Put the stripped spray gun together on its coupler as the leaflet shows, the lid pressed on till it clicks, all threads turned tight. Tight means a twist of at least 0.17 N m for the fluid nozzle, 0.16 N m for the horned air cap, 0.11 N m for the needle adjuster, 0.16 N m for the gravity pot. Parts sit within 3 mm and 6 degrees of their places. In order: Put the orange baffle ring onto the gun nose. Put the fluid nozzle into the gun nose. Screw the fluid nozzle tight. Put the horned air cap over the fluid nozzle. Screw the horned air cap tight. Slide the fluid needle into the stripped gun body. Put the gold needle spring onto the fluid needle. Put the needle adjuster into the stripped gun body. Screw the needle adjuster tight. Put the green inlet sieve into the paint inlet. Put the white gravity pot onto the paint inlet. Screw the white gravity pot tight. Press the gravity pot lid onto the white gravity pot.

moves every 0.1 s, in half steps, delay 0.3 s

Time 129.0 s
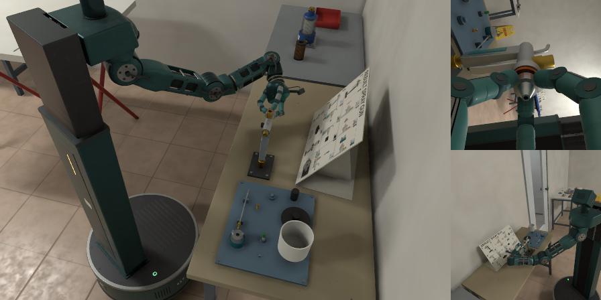C544 R544691495475500403431430518019t500482652i515509652m484509652e488690525

R500498502482498442500t500502499i497498499m503498499
R500500500495498485500t500499500i501500500m500500499
R500500500508500536500t500499500i501501500m499500500
R498500500519500575500t500498500i502501500m499501500
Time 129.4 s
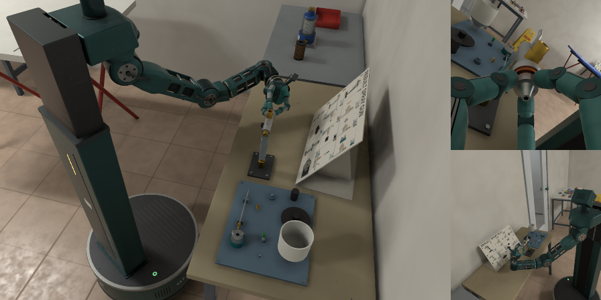C544 R544691495474500403404494526019t500482652i515509652m484509653e483696525

R498498500525502596500t500498500m499501500
R500500500528500601500
R502500500529500599500
R500500500526500592500t500503500i498499500m503498500
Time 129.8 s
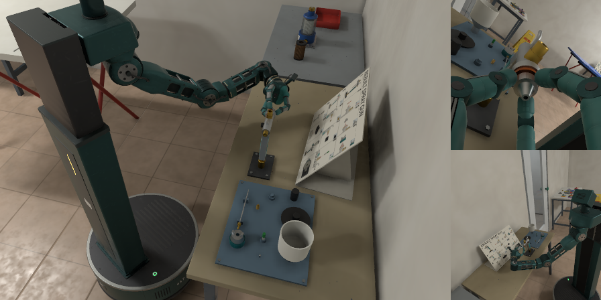C544 R544691495475499403406478525023t500480652i517510652m482510653e484696525

R500498498517502560500t500505500i496498500m505497500
hold
R500500500t500501500i499499500m502499499
R500500500498500491500t500504498i495497497m507496496
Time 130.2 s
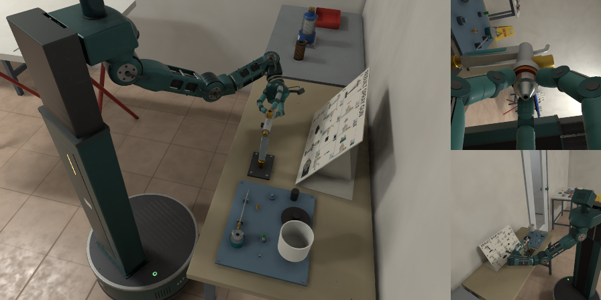C544 R544691496475499403443419515024t500479652i517510652m482510653e489687525

R500500500489500459500t500507496i491495495m511494494
R500500500479500423500t500509495i489494494m512493493
R500500500475498404500
R500500500471498401500
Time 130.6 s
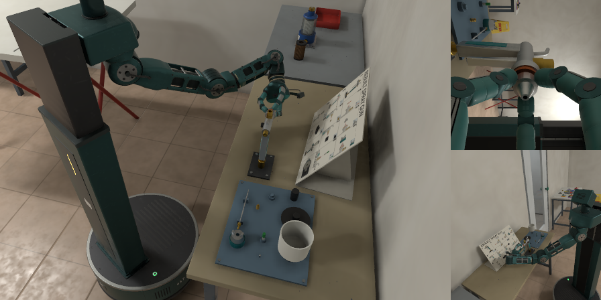C544 R544691495475500403451414513021t500481653i516509653m484509653e491685525

R500500502471500401500
R502500502474500408500t500506498i493496497m508495496
R502500500482498442500t500502499i498499499m503498499
R502500500493498484500t500499500i501500500m499500500
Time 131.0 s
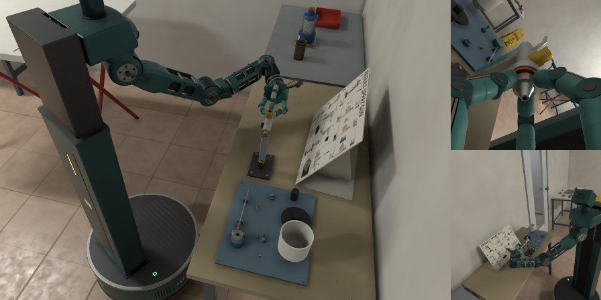C544 R544691495474500403411460523019t500482652i515509652m485509652e485694525

R500500500510500536500i501501500
R500500500521500575500t500498500i501501500m499501500
R500500500527500596500
R500500500526500600500
